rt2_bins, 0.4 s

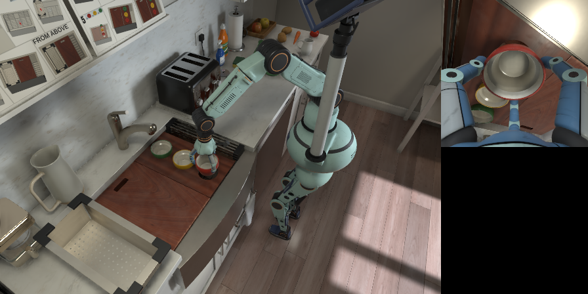R 348 449 302, 0 -1 -100, -1 100 -1, 97, tips 0 -58 147, 49 28 147, -48 27 147. Base. Camera -139 1147 1299, 35 -59 -73, -87 -50 -1

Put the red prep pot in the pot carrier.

0 128 128 93 128 128 128 107 128 128 128 128 128 128 128 128 128 128 128 128
